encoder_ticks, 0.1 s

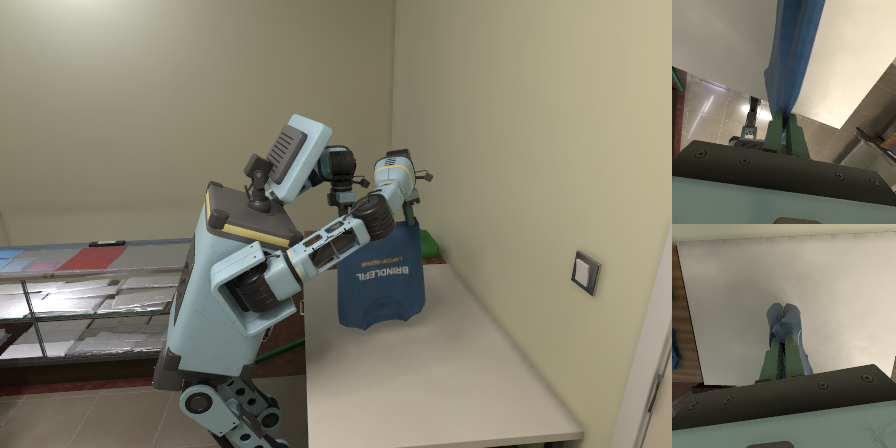R joints 137 1 -88 57 -82 98 56, 582 6 399, 23 0 -97, 0 -100 0, 6. L joints 137 17 -74 104 118 -99 94, 352 6 401, 0 -10 -100, -1 -100 10, 7. Torso joints 441. Base. Camera -32 -1194 875, 27 90 -34, 96 -29 -1
3605,2064,1044,2698,1116,3160,2688,6,3603,2241,1202,3237,3393,921,3116,7,441,0,0,2048

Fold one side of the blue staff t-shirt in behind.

3605,2064,1044,2698,1116,3160,2689,4,3603,2241,1202,3237,3394,921,3117,5,441,0,0,2048
